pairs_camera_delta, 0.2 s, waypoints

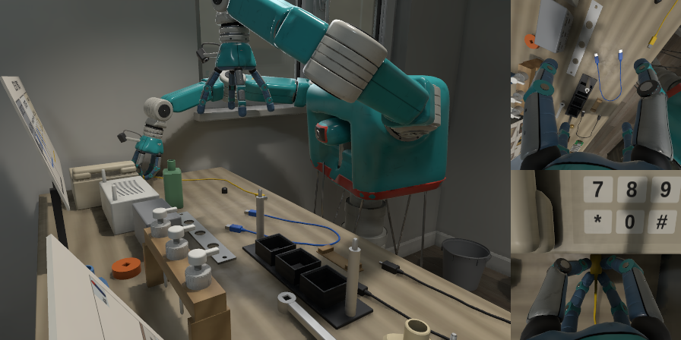R -353 18 1099, -25 96 11, 22 -5 97, 16, tips 0 -17 123, 17 0 123, 0 12 122, -12 0 122. L -39 -130 722, 1 96 27, -20 -26 94, 126, tips 0 73 123, 73 0 123, 0 -73 123, -73 0 123. Base. Camera 351, -1 -96 -27

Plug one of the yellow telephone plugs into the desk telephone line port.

R: position x=-6 y=-3 z=-6 rotation rx=-2.6 ry=-1.1 rz=+4.2 grip=-15 thumb thumb_x=+0 thumb_y=+7 thumb_z=-3 index index_x=-10 index_y=+0 index_z=-4 middle middle_x=+0 middle_y=-7 middle_z=-4 ring ring_x=+7 ring_y=+0 ring_z=-4 | L: position x=+0 y=+0 z=+0 | base forward=+0 left=+0 turn_left=+0.0
